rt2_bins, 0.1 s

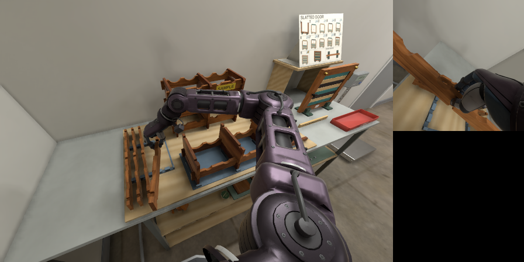R 472 -182 1027, 2 -1 -100, 55 83 0, 7, tips 12 29 104, 20 49 105, 4 49 105, -8 34 48, -18 34 43. Base. Head -42 42. Camera 113 -58 1416, 55 -49 -67, -66 -75 0

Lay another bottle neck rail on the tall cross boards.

0 117 122 135 127 128 113 255 128 128 128 128 128 128 128 128 128 128 128 128 128 128 128 128 128 128 128 128
